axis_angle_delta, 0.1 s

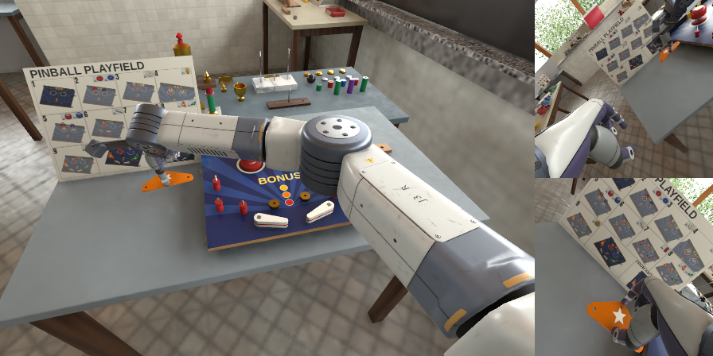R 667 133 869, 0 0 -100, 98 19 0, 27, tips 14 17 124, 16 74 125, 7 45 63, -10 43 56, -22 41 51. L 379 443 1007, 0 0 -100, -99 10 0, 18, tips 15 -24 124, 15 -70 125, 6 -44 74, -10 -40 66, -21 -39 59. Base. Head -13 44. Camera 131 -18 1329, 70 -16 -70, -22 -98 0

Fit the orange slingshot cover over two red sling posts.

right position: -1.6 -2.0 4.5; rotation: 0.00 0.00 1.00 3.0; gripper: 1.2; thumb: 0.3 2.0 -0.4; index: 0.2 -1.9 -0.4; middle: 0.0 0.0 0.1; ring: 0.0 -0.1 0.1; little: 0.0 0.0 0.0
left position: 0.0 0.0 0.0; gripper: 1.8; thumb: 0.0 0.0 0.0; index: -0.1 0.0 0.0; middle: 0.0 0.0 0.0; ring: 0.0 0.0 0.0; little: 0.1 0.0 -0.1
base: 0.0 0.0 0.0
